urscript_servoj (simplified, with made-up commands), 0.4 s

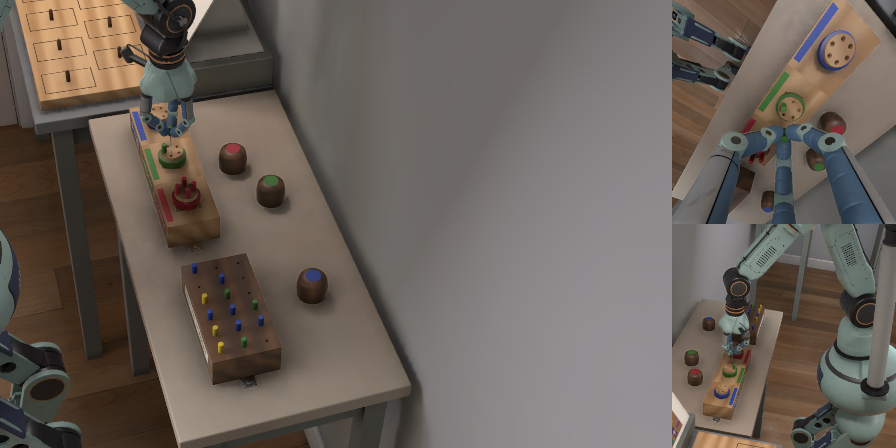R joints -20 15 120 -5 38 17, 368 138 145, -1 0 -100, 99 11 -1, 4, tips 0 -10 146, 9 5 147, -8 5 146. Torso joints 271. Base. Camera 84 -1274 1427, 28 63 -72, 94 -33 7
servoj([-0.3503, 0.2612, 2.0882, -0.0826, 0.6680, 0.2972])
rq_move(248)
set_thumb([0.000, -0.010, 0.146])
set_index([0.009, 0.005, 0.147])
set_middle([-0.008, 0.005, 0.146])
set_torso([0.271])
set_base([0.000, 0.000, 0.0000])

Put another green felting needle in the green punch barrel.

servoj([-0.3465, 0.3268, 2.1068, -0.0921, 0.5816, 0.3052])
rq_move(255)
set_thumb([0.000, -0.001, 0.142])
set_index([-0.002, -0.001, 0.140])
set_middle([0.003, -0.001, 0.140])
set_base([0.000, 0.000, -0.0001])
